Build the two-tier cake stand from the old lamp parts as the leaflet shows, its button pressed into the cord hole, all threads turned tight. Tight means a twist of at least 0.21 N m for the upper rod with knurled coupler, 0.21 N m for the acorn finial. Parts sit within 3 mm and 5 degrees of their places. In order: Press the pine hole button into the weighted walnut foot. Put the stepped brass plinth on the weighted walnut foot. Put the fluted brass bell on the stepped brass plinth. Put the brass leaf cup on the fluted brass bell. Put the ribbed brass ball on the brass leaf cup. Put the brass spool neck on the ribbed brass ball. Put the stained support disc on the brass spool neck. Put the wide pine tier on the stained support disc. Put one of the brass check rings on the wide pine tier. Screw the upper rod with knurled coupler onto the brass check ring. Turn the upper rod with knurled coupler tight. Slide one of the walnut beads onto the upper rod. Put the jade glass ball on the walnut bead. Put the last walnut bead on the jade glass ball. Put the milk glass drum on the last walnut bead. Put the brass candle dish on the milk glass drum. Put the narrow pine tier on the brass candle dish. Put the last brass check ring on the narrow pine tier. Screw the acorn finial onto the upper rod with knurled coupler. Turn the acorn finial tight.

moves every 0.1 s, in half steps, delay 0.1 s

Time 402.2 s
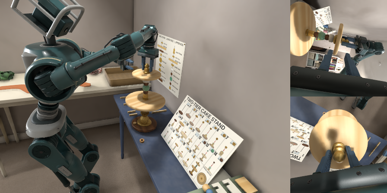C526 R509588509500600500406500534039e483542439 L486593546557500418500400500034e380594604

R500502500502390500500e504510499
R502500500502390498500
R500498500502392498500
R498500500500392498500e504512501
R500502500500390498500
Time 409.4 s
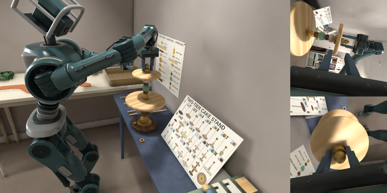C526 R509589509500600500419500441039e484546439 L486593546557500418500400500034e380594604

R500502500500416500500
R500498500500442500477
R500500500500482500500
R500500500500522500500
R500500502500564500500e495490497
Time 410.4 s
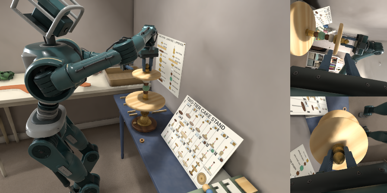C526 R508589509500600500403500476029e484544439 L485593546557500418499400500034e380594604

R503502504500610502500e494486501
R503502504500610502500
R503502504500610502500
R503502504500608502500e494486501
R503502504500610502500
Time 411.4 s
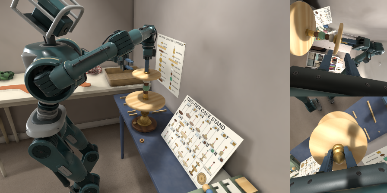C526 R508589510500600500521500598029e480537439 L485593546557500418499400500034e380594604

R506502499498610500500
R506502501500606500500e489482504
R504502501500580500500
R502502502500554500500
R500500502500480500500
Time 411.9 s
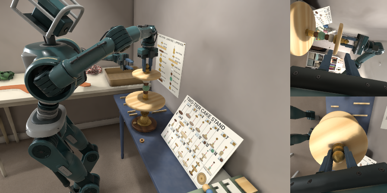C526 R508589509500600500587500549029e478533440 L485593546557500418499400500034e380594604

R500500502
hold
hold
hold
R502500500500514500500
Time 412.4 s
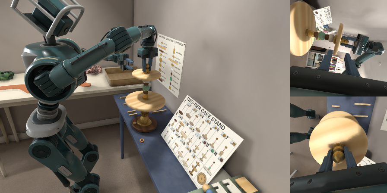C526 R508589509500600499581500559029e478534440 L485593546557500418500400500034e380594604

R502500502502530500500e494490499
R502500502502542500500
R500500502500548500500
R500500502500542500500
R500500502500532500500
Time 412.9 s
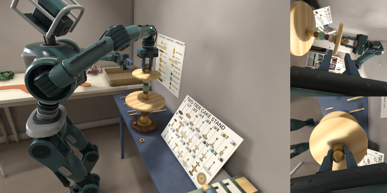C526 R508589509500600500596500529030e477533440 L486593546557500418500400500034e380594604

R502500500500518500500
hold
hold
R502500500500516500500
R502500500500530500500
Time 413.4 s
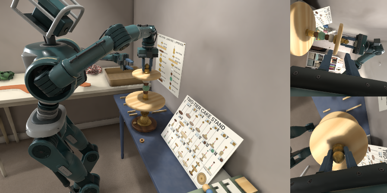C526 R508589509500600500598500518029e477532440 L485593546557500418499400500034e380594604

R502500502500538502500
R500500502498540502500e491490508
R502500502498534500500
R502500500500524500500
R502500500500514500500
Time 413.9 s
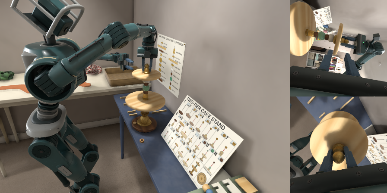C526 R508589509500600500599500489029e476530441 L485593546557500418499400500034e380594604

hold
hold
R502500500500502500521
hold
hold
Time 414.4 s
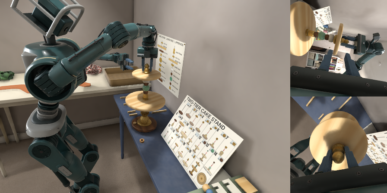C526 R509589509501600500599499486042e476530441 L486593546557500418500400500034e380594604

R498498500
R498480500
R498456500
R495434493
R487426484
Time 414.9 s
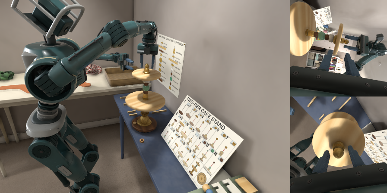C526 R508580509500600500599500486050e474528441 L486593546557500418500400500034e380594604

R473444469e481464467
R463470456e484462448
R468486462e490472451
R479492476e494484469
R490498490
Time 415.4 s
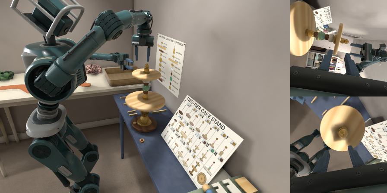C526 R500571500501600500599499486050e470520431 L486593546557500418499400500034e380594604

R497500496
hold
hold
hold
hold
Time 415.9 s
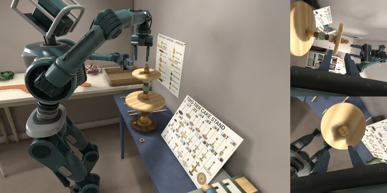C526 R500571500500600500599500485050e470520430 L486593546557500418500400500034e380594604

hold
hold
hold
hold
hold
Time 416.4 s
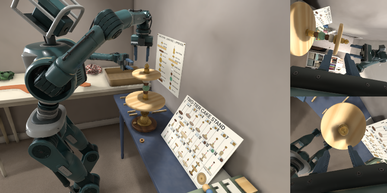C526 R500571500500600500599500486050e470520430 L486593546557500418500400500034e380594604

done
